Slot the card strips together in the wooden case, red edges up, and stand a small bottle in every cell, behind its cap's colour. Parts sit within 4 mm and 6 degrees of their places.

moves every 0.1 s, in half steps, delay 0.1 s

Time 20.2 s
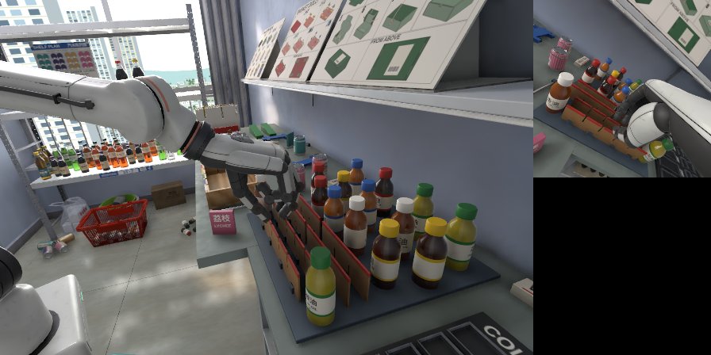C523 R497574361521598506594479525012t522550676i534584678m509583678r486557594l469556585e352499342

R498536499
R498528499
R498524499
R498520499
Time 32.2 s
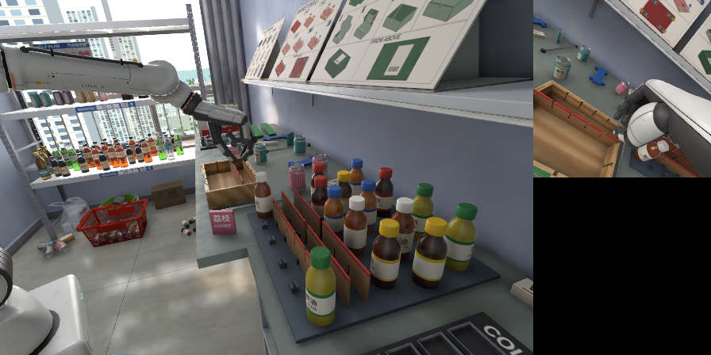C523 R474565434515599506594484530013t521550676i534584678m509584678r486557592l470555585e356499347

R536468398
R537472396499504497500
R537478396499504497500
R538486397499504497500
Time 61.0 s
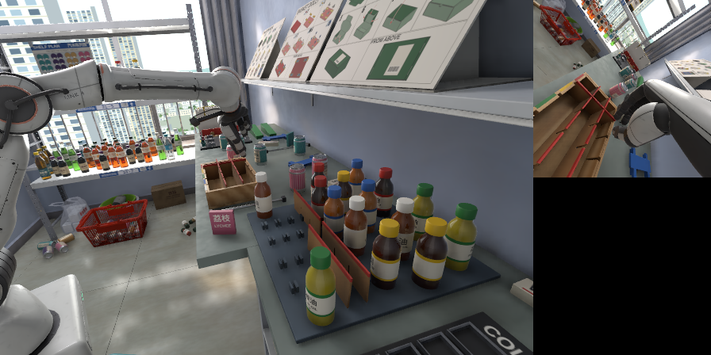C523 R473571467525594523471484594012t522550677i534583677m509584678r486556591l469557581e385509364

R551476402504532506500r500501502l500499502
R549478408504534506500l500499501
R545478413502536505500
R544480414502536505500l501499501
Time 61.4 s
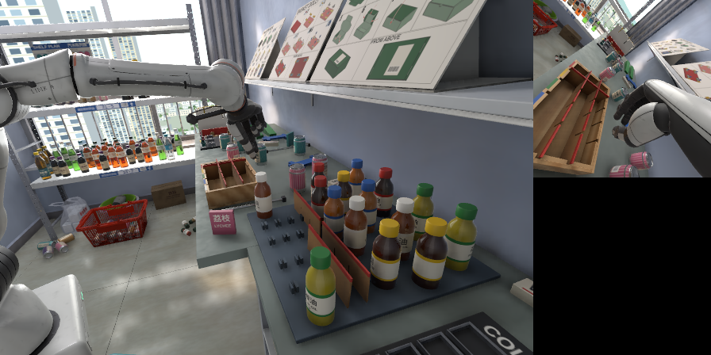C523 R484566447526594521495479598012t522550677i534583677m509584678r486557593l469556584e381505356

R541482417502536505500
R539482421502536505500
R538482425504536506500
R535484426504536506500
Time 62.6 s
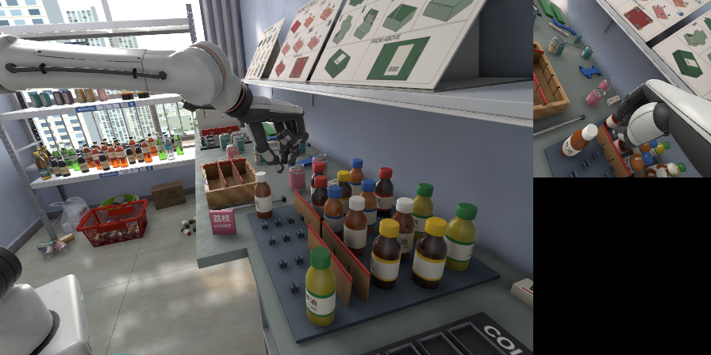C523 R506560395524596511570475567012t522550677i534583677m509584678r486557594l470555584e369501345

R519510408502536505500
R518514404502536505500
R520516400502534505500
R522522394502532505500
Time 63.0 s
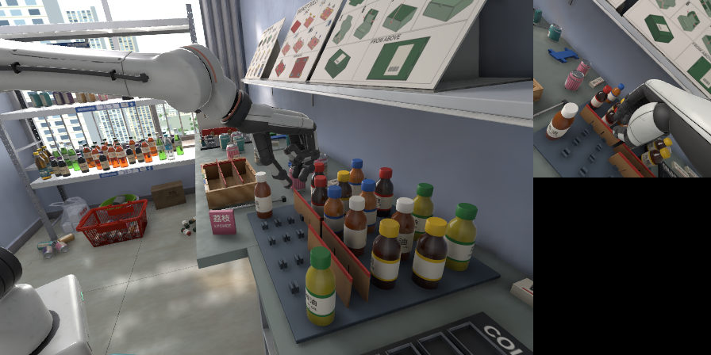C523 R510562375522597508587477545012t522550677i534583677m509584678r486557594l470555584e367500343

R526526396502528505500
R528530401499520502500
R529532410497514501500
R522532431
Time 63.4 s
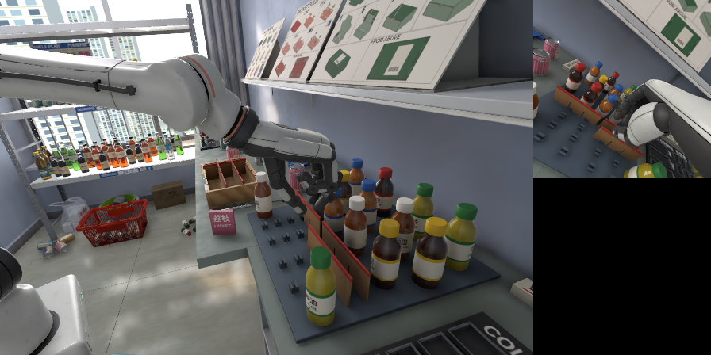C523 R516568353520598506594479528012t522550677i534583677m509584678r486557594l470555584e372501340

R516526457
R507514479
hold
hold
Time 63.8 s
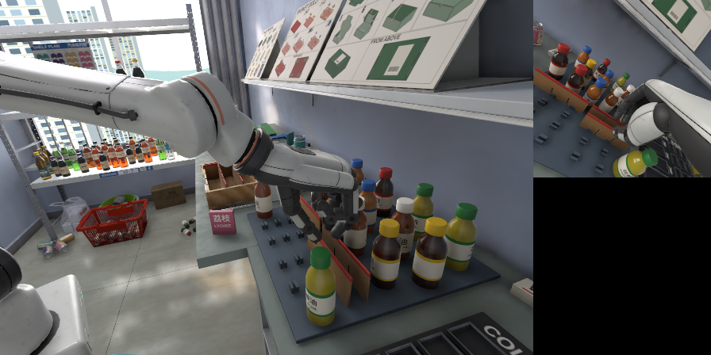C523 R519573345520598506594480526012t522550677i534583677m509584678r486557594l470555584e375502339

hold
hold
hold
R497498501
R497498503
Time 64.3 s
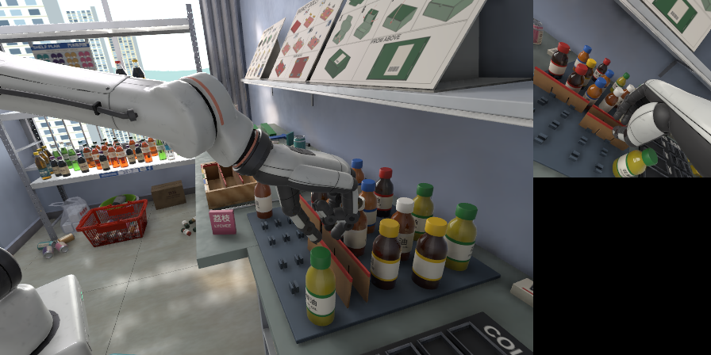C523 R519573345520598505594479526012t522550677i534583677m509584678r486557594l470555584e375502339

hold
hold
hold
R502514501503500499500
R504530500503500497500
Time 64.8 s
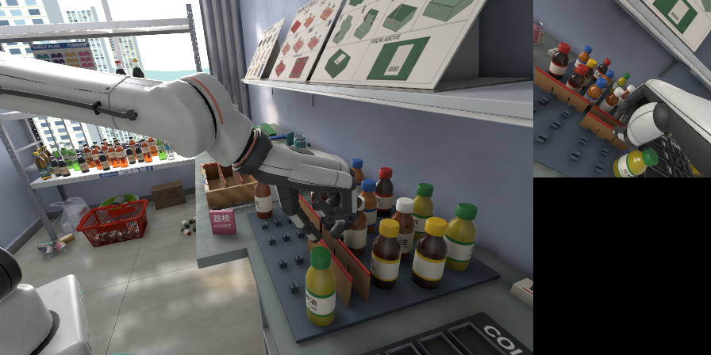C523 R519573345520598505594479526012t522550677i534583677m509584678r486557594l470555584e375502339

R503536499
R500530500
R498526499
R498524499
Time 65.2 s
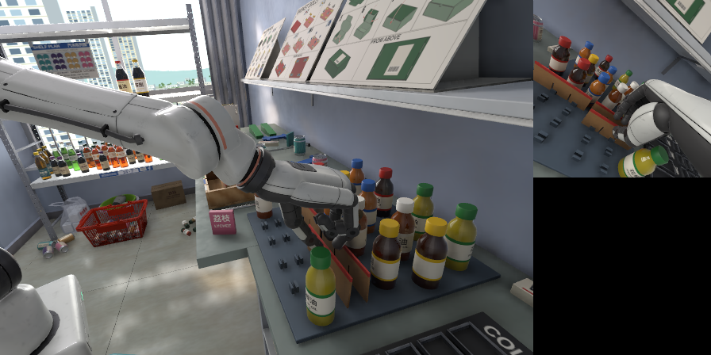C523 R520581345521598506594478526012t522550677i534583677m509584678r486557594l470555584e376503339

hold
hold
R498498499
hold
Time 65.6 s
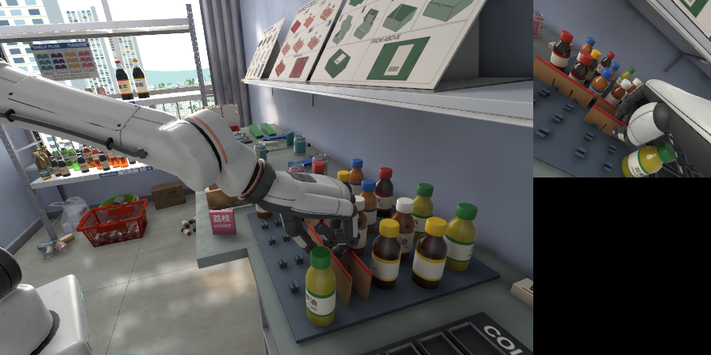C523 R520583345521598506594478526012t522550677i534583677m509583678r486557594l470555584e377503339

Rt500504500i500499501m500497500
Rt500506500i500497501m500495500
Rt500506500i500495500m500495500
Rt500506500i500493500m500495500
Rt500505500i500494500m500495500
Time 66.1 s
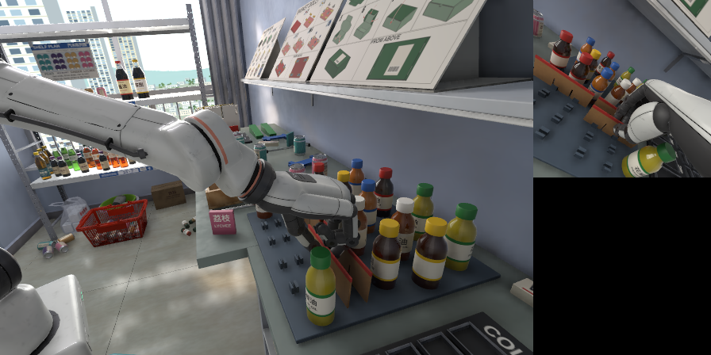C523 R520583345521598506594478526001t522556677i534579678m509578678r486557594l470555584e377503339

Rt500502499m500499499
R499498502t501511496i498496498m500496497r500500498l500500499
R499490502t502520492i497492496m499492495r500500496l501500496
R498480499t503527489i497489494m499489494r500500496
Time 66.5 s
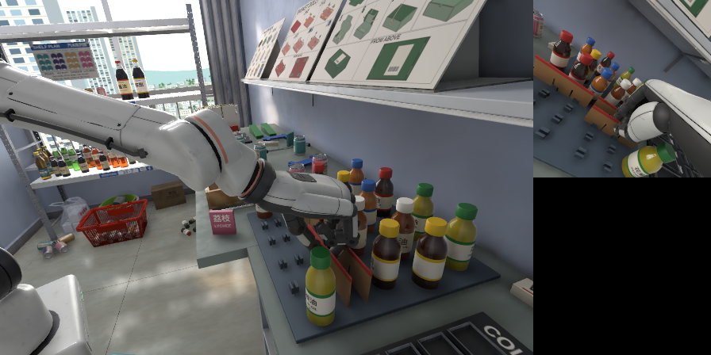C523 R520583345521598506594478526000t522557677i534577678m509577678r486557592l470555583e377503339

R498468499t503525490r500500496l501501496
R497464501m499489495r500500496l501501496
R494462510i497488496r500500496
R484464524t502524491r499501496l500501497
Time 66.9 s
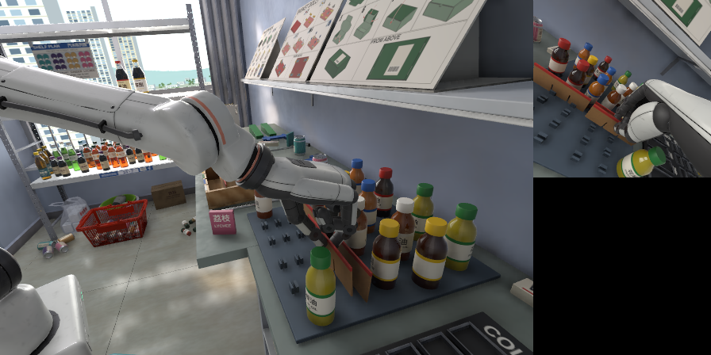C523 R519576346521598507594478526000t522558676i534577678m509577677r487557586l470556578e375502339

R467460543r499501496l500501497
R452456558500498500500
R442454567500492500500r500501497l500501497
R438454572500484500500
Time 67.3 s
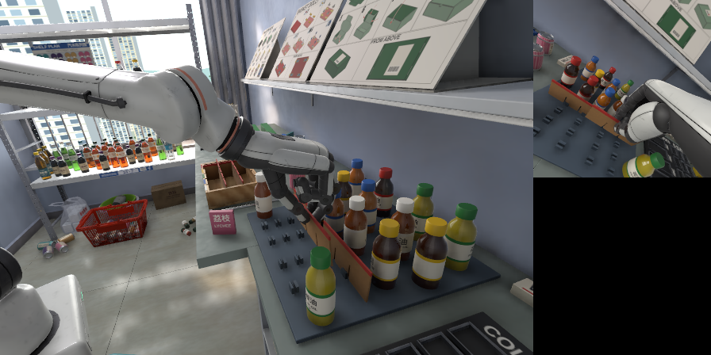C523 R511567357522597507593477528000t521558676i533577678m508576677r486558582l470558574e364500341

R434452575500476500500
R437454574497470501500r499502499l500501499
R442456571497464501500
R448460569499462502500
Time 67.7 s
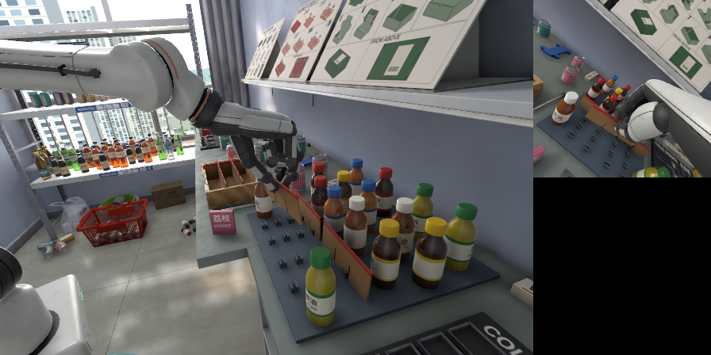C523 R497557373521597509585477547000t521558676i533577678m508576677r486559580l469559572e355499342

R454464565501464503500r500502499
R458466565501464503500
R462470566500462500500
R466472566500464500500
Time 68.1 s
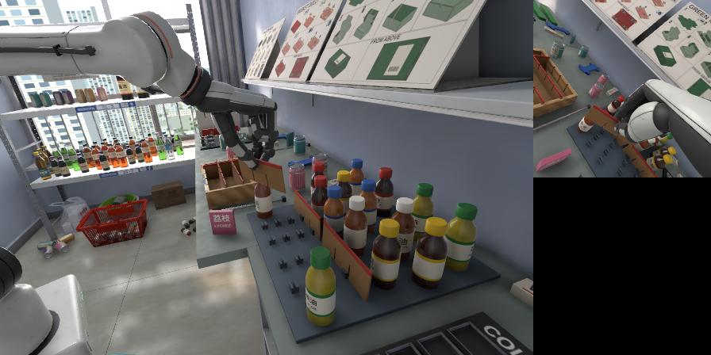C523 R488550388518597513569478569000t521558676i533577678m508576677r486561580l469559572e354499342

R467478564501464503500
R469482565501462503500
R471490566499462502500
R472494568500464500500
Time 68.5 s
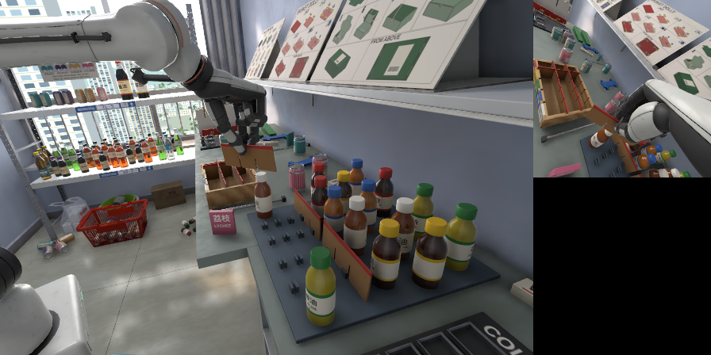C523 R480546402514598515549480585000t521558676i533577678m508576677r486561580l469559572e358499343

R472498568500464500500
R472502568500464500500
R473506571499464502500
R472510573499464502500
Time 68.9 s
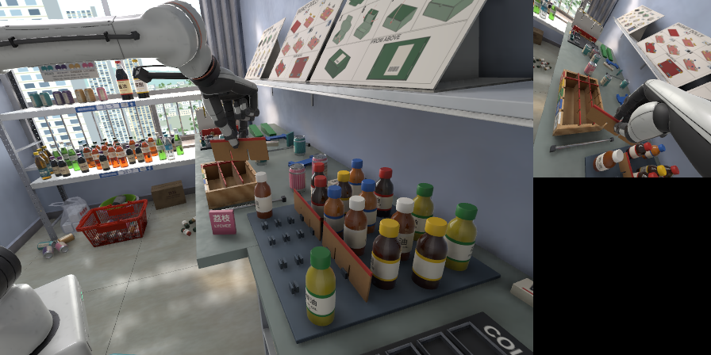C523 R474547417510598517524481595000t521558676i533577678m508576677r486561580l469559572e365500346

R474514574502464501500
R472516577502464501500
R471518581500464500500
R469518587500464500500
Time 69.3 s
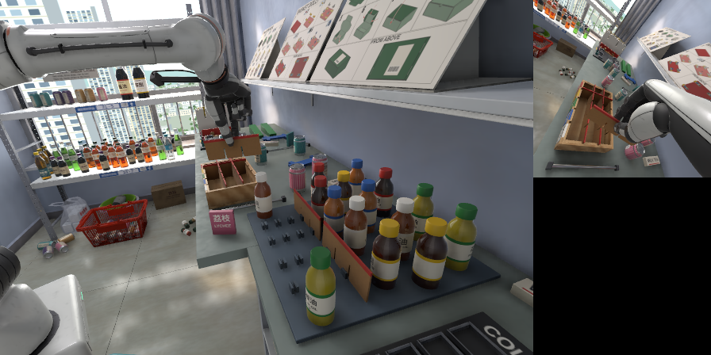C523 R468550434506598518498483598000t521558676i533577678m508576677r486561580l469559572e374502352

R467520590500466500500
R465524594500468500500
R464524593502474501500
R467524586502480501500
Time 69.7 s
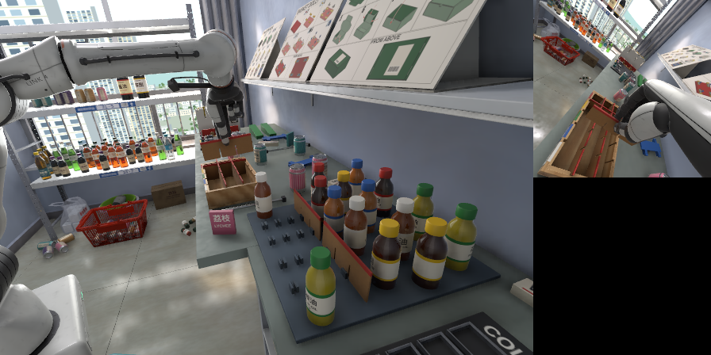C523 R460556454502599517475484595000t521558676i533577678m508576677r486561580l469559572e383507361

R475522565502488501500
R483524541
R492526518
R498530506
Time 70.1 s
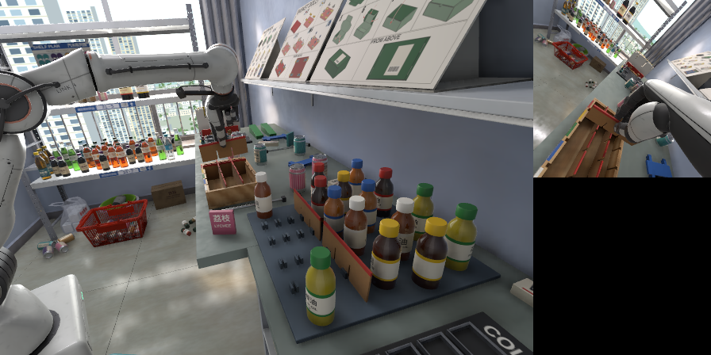C523 R456561465501599517470484594000t521558676i533577678m508576677r486561580l469559572e385510366

R501518498
R500504496
hold
hold
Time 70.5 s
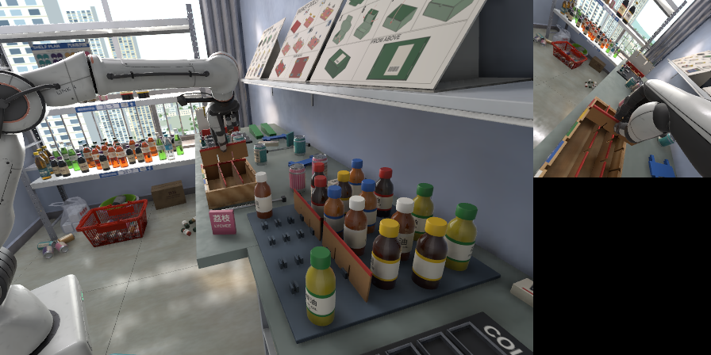C523 R456564465501598518470483594000t521558676i533577678m508576677r486561580l469559572e385509366

hold
hold
hold
R500498496
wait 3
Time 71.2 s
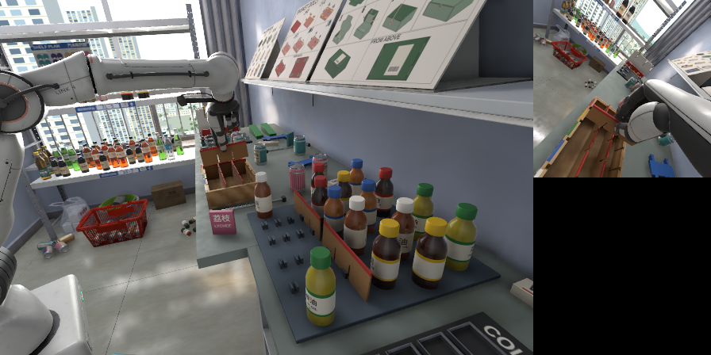C523 R456564465501598518470483594000t521558676i533577678m508576677r486561580l469559572e385509366

R500500500498500499500
R500506500494498500500
R500508500491498501500
R501508498494498500500
R499506497496498498500
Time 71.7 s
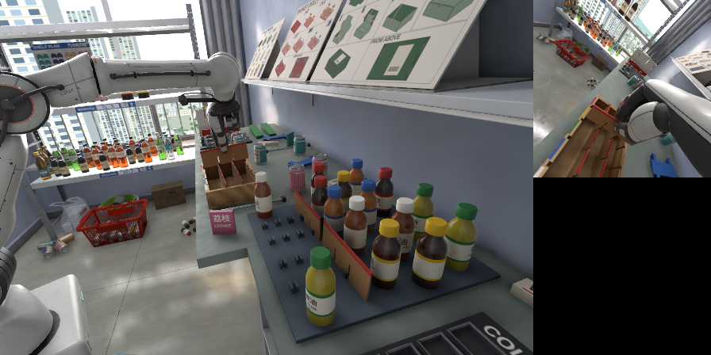C523 R456565465500599513469487594000t521558676i533577678m508576677r486561580l469559572e387511367

R499508497
R498508499
R498508499
R498510499t501524490m500491496
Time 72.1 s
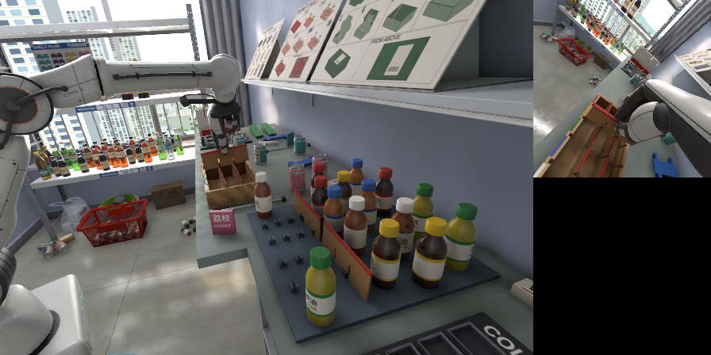C523 R456568465501599512468489594000t521558676i533577678m508576677r486561580l469559572e387511368

R499510497
R499510497
R499508497
R499508497
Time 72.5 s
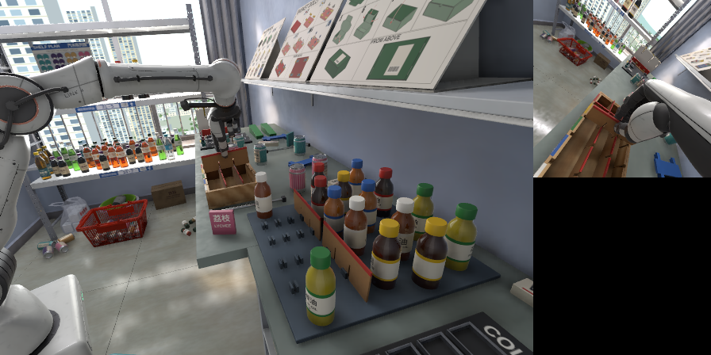C523 R456570465501599512468489594000t521558676i533577678m509577677r486561580l469559572e387511368

R494508498
R494508498
R496506498
R501506498501500503500
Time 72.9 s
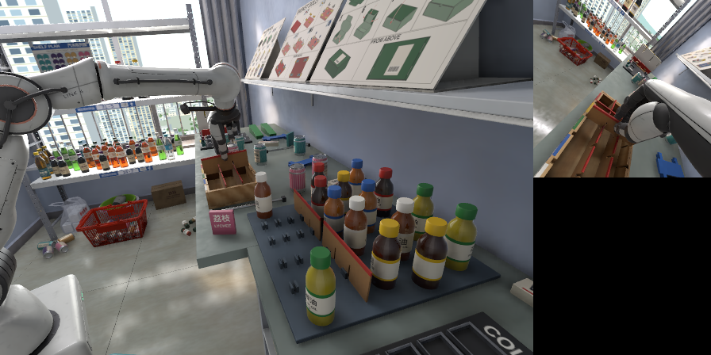C523 R456572465501599512468489594000t521558676i533577678m509577677r486561580l469559572e386510367

R503508499500500504500
R505510498498500506500
R504510500497500507500
R506508500498500506500
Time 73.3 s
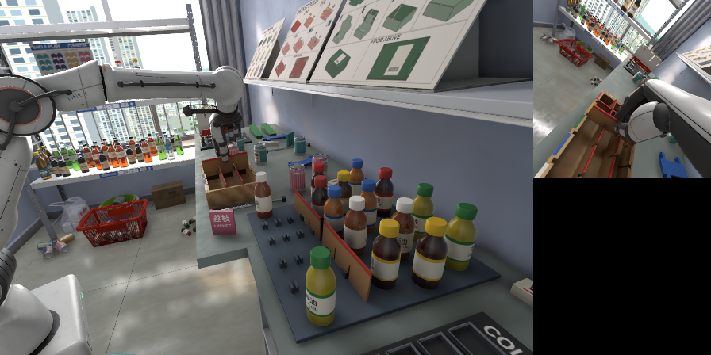C523 R456575465497599511469489594000t521558676i533577678m509577677r486561580l469559572e389512369

R503508499498500504500
R501510498
R501510498
R499508497
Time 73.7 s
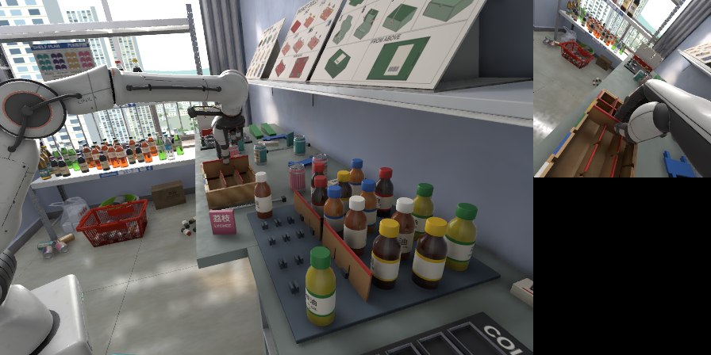C523 R457577465495599510469489594000t521558676i533577678m509577677r486561580l469559572e390513370

R499508497
R499510497
R500510500
R500510500
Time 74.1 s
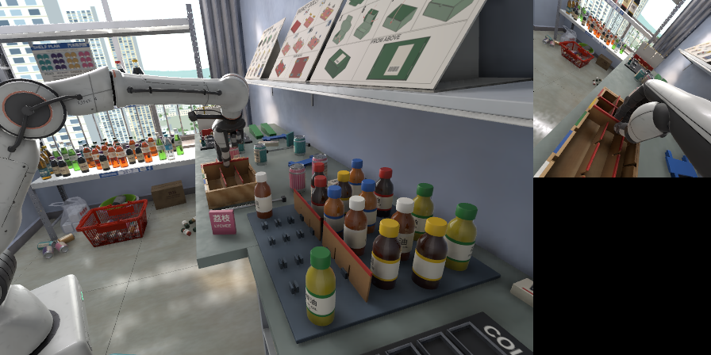C523 R457579465495599510469489594000t521558676i533577678m509577677r486561580l469559572e390513370

R499510497
R501510498
R501508498
R499510497
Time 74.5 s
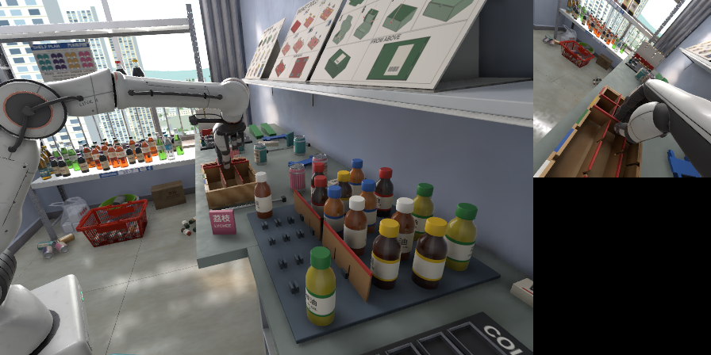C523 R457582465495599510469489594000t521558676i533577678m509577677r486561580l469559572e391513370

R499512497
R501510498
hold
R501504498
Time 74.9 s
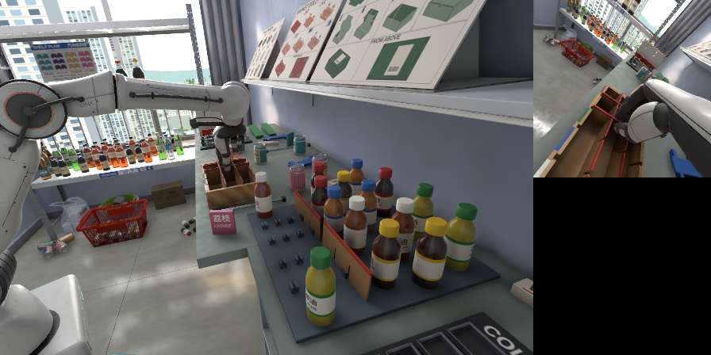C523 R457584465495599510469488594000t521558676i533577678m509577677r486561580l469559572e391514370

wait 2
Rt501513496i499493498m499495498
R501502498t500501500i500499500m500499500
Rt500499500i500501500m500501500
R501502498t500499500i500502500m500502500
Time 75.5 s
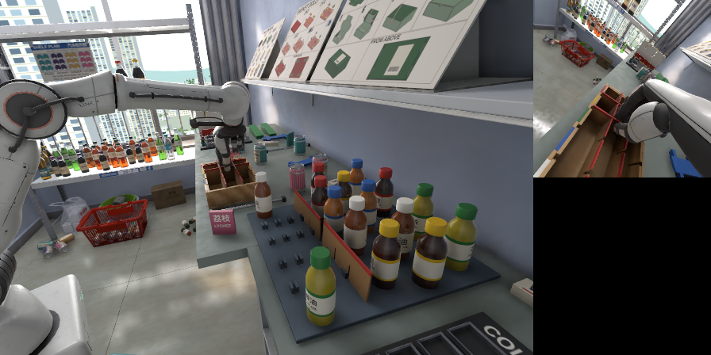C523 R457584465495599510469489594000t522556677i534578679m509578678r486561580l469559572e391514370

R499492497t500499499i500502499m500502499
R498480499t500498500i500502500m500502500
R498472499t500493500i500505500m500505500r500499502l500499502
R499470497t500494500i500504500r500499505l501497507
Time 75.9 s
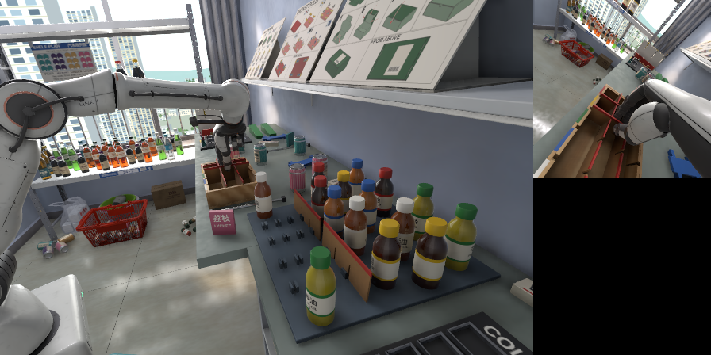C523 R457581465495599510469489594007t522553677i534581678m509581677r486561580l469559573e390513370

R500468496r500495507l501498505
R506466492r500498508l502497505
R517470479r500500505l501498504
R532474464500504500500r500501505l501498504
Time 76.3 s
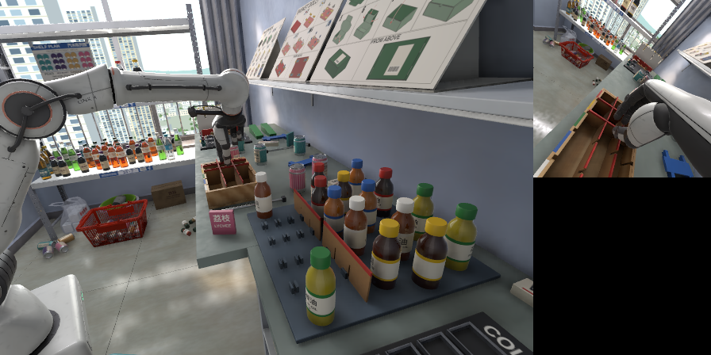C523 R459574463495599510469489594013t522550676i534584678m509584677r486558589l470555580e391513369

R541478452499516497500r500500503l500500503
R546480447500528496500r500500503
R540482450498534495500r500499502l500501502
R539486453497534492500
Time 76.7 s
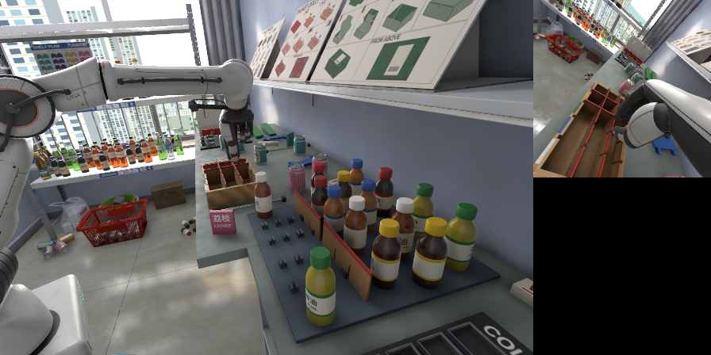C523 R469570453499599510486490599013t522549676i534584678m509584677r486557593l469555584e389510363

R534486460497534492500
R531488463497534492500
R530488465497536492500
R527488466498536490500
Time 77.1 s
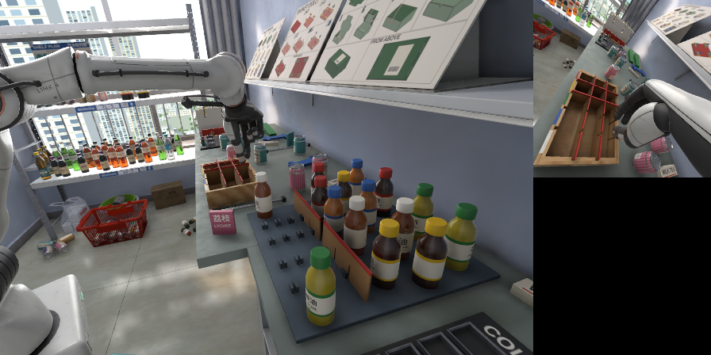C523 R476568444506600507512492599013t522549676i534584678m509584677r486557594l469555584e382506359

R526488468498534490500
R526490469497534492500
R527492470495534491500
R526492469495534491500
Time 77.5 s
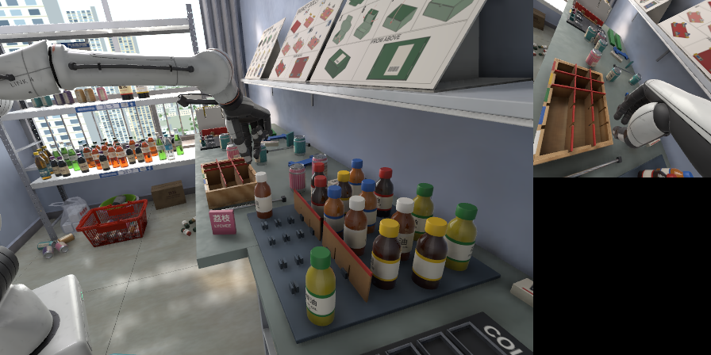C523 R483566437512599503537493593013t522549676i534584678m509584677r486557594l469555584e376504355

R526492469497536492500
R526492469498536490500
R526492469496534490500
R525494471495534491500
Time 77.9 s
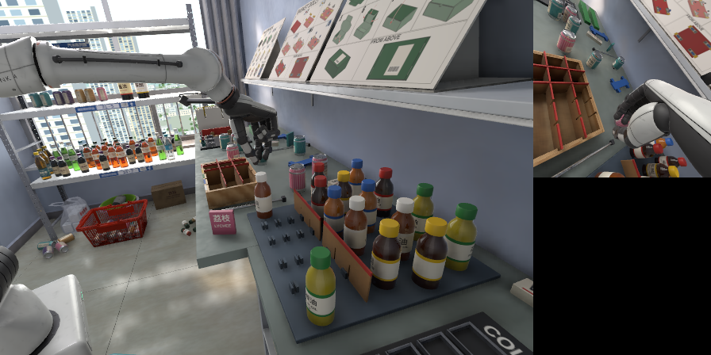C523 R489565430517598497560492580013t522549676i534584678m509584677r486557594l469555584e372502354

R527494470495534491500
R528496468495534491500
R529496467497536492500
R532498465497536492500
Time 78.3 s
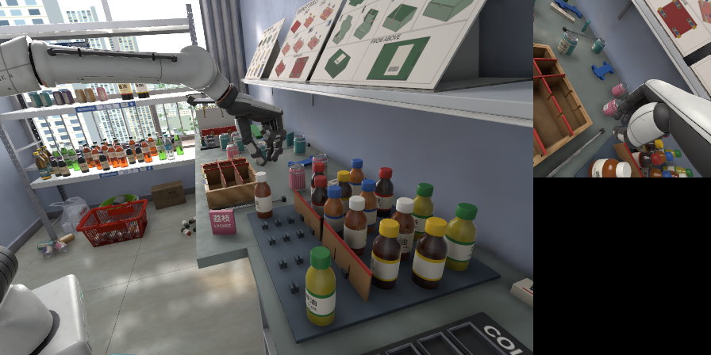C523 R496564423520598490578490562013t522549676i534584678m509584677r486557594l469555584e371502354

R532498464495534491500
R535500463495534491500
R540504456495534491500
R542510450495532491500
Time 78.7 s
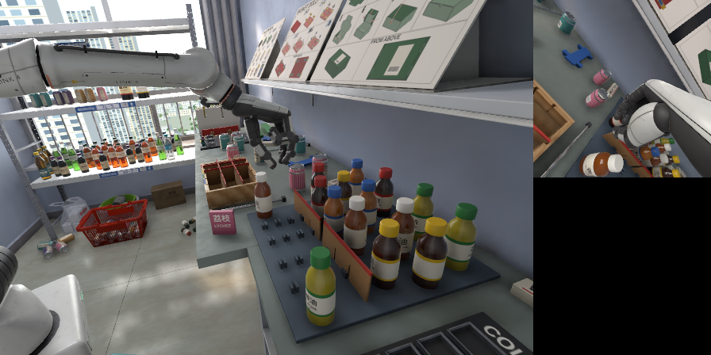C523 R504565414521596483591487540013t522549676i534584678m509584677r486557594l469555584e373503355

R537524446496522494500
R531538450497510497500
R526540459
R519530471
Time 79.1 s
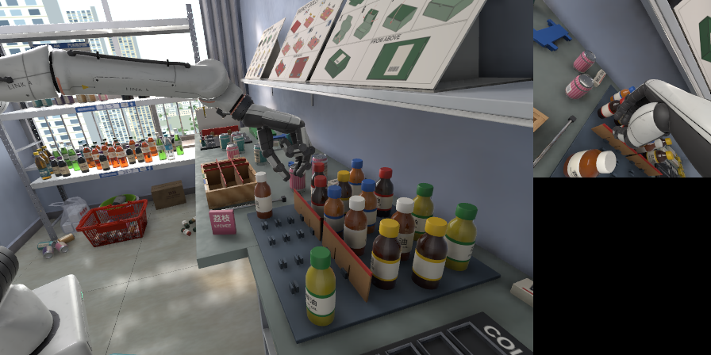C523 R512571404521596480594486530013t522549676i534584678m509584677r486557594l469555584e377504355

R509516484
hold
hold
hold
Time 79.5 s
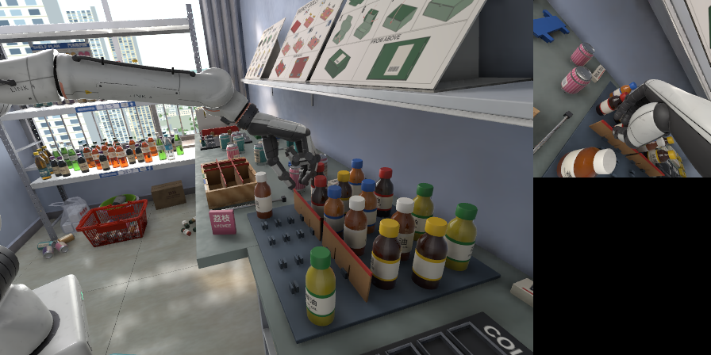C523 R513574402521595479594486530013t522549676i534584678m509584677r486557594l469555584e377504355

hold
R496514500499500497500
R494528500499498497500
R496534500
R498528499
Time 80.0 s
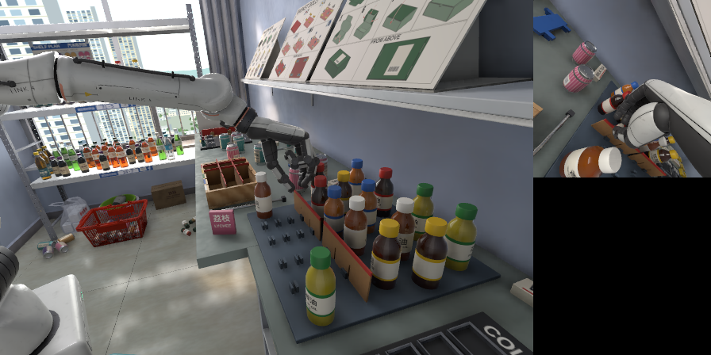C523 R513578402523595479594485531013t522549676i534584678m509584677r486557594l469555584e377504355

R498528499
R498524499
R498514499
hold
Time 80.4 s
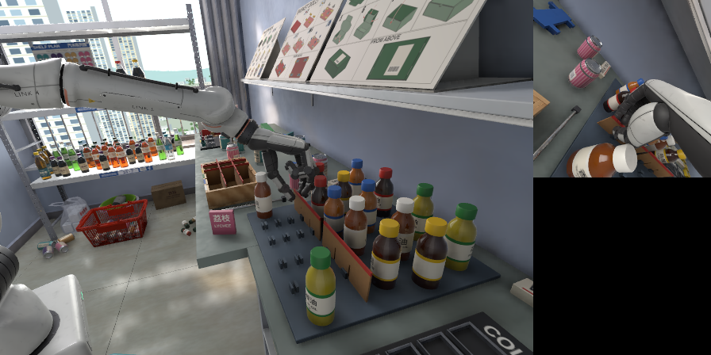C523 R513584403522595479594485531013t522549676i534584678m509584677r486557594l469555584e378504356

hold
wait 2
Rt500504500i500495500m500496500
hold
Rt500504500i500495500m500496500
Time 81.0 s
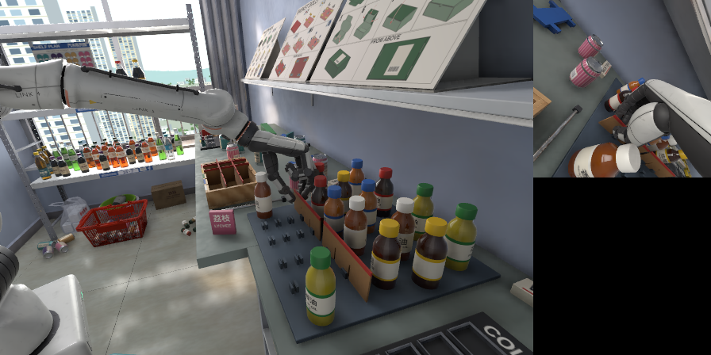C523 R513584403523595479594485531007t522552676i534580678m509581677r486557594l469555584e378504356

Rt500504500i500495500m500496500
Ri500495500m500496500
Rt499504500i500495500m500496500
Rt500501499i499498499m500501500
